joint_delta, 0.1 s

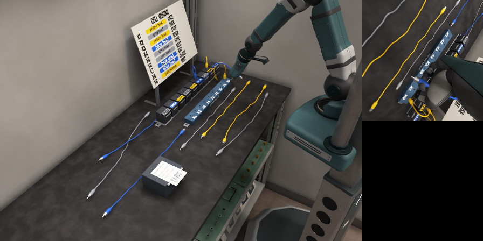R joints -2 24 122 8 -97, 555 -20 159, 44 -58 -69, 14 80 -59, 0, tips 17 37 105, 19 59 107, 6 45 63. Torso joints 730. Base. Camera -352 1096 1027, 59 -50 -63, -64 -77 0

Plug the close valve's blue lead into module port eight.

R512500548324570500t501514492i502485491m500500500 B500500500
